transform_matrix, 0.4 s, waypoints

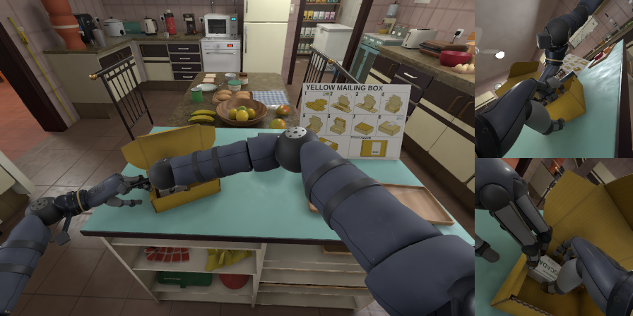R 651 43 39, 25 -7 -97, 97 10 24, 43, tips 15 6 125, 14 86 125, 6 44 70, -10 41 61, -21 40 55. L 600 125 56, 20 -69 -69, -14 68 -72, 45, tips 15 -17 125, 24 -77 125, 6 -77 125, -10 -41 66, -21 -39 60. Base. Head -19 40. Camera 130 -27 536, 73 -25 -64, -32 -95 0
right matrix: -0.083 0.965 0.247 0.651 0.992 0.103 -0.067 0.043 -0.090 0.239 -0.967 0.039; gripper: 0.043; thumb: 0.015 0.006 0.125; index: 0.014 0.086 0.125; middle: 0.006 0.044 0.070; ring: -0.010 0.041 0.061; little: -0.021 0.040 0.055
left matrix: -0.970 -0.139 0.199 0.600 -0.239 0.680 -0.693 0.125 -0.039 -0.720 -0.693 0.056; gripper: 0.045; thumb: 0.015 -0.017 0.125; index: 0.024 -0.077 0.125; middle: 0.006 -0.077 0.125; ring: -0.010 -0.041 0.066; little: -0.021 -0.039 0.060
base: 0.000 0.000 0.000
head: -0.326 0.696

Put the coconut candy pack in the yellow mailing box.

right matrix: -0.066 0.889 0.453 0.649 0.995 0.093 -0.038 0.043 -0.076 0.448 -0.891 0.047; thumb: 0.015 0.007 0.125; index: 0.015 0.086 0.125; middle: 0.006 0.044 0.073; ring: -0.010 0.041 0.064; little: -0.021 0.039 0.058
left matrix: -0.970 -0.147 0.195 0.600 -0.242 0.690 -0.682 0.126 -0.034 -0.708 -0.705 0.051; gripper: 0.041; index: 0.024 -0.077 0.126; middle: 0.007 -0.070 0.123; ring: -0.010 -0.040 0.065; little: -0.021 -0.039 0.058
base: 0.000 0.000 -0.001
